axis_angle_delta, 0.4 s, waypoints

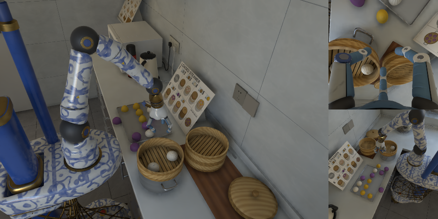R 443 38 190, 16 -1 -99, 99 0 16, 62, tips 0 -39 146, 34 19 147, -33 19 146. Base. Camera 121 -741 968, 31 72 -62, 93 -37 3

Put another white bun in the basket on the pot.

position: 2.8 14.3 -5.1; rotation: 0.10 0.99 0.04 3.2; gripper: 6.1; thumb: 0.0 0.0 0.0; index: 0.0 0.0 0.0; middle: 0.0 0.0 0.0
base: 0.0 0.0 0.0
